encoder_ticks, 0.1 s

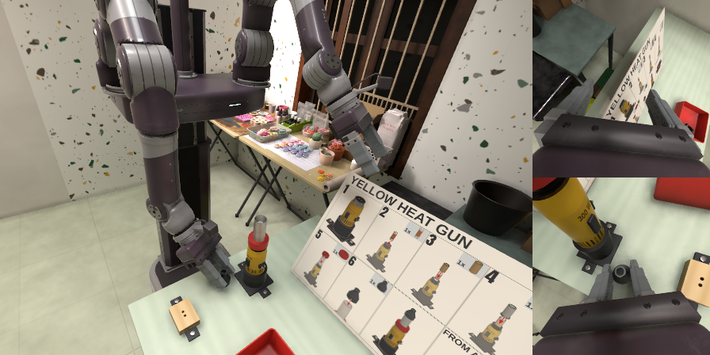R joints 4 54 66 63 146 46 -3, 455 -128 822, 58 36 -73, 53 -85 0, 33. L joints -12 3 63 73 -89 24 -66, 569 173 1124, 65 28 -70, 38 -93 -1, 94. Torso joints 853. Base. Camera 817 -342 1363, -65 55 -52, 60 80 10
2095,2663,2804,2765,3709,2568,2013,33,1909,2085,2765,2884,1039,2324,1296,94,853,0,0,2048

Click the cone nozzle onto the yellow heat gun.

2094,2585,2820,2822,3709,2565,2016,0,1910,2084,2766,2884,1037,2323,1297,94,853,0,0,2048
